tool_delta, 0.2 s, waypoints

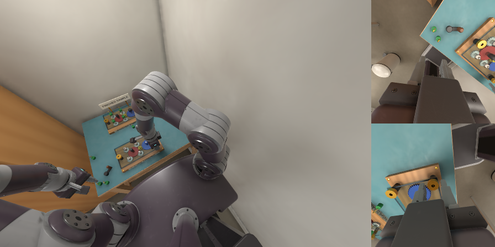R -177 696 278, 0 100 1, 49 0 -87, 36. L -424 610 56, 0 100 -1, 50 0 87, 36. Base. Camera 772, 0 85 52, 100 0 0

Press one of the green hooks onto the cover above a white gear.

R503500460500500499500 L514508554500501486500 B500500500
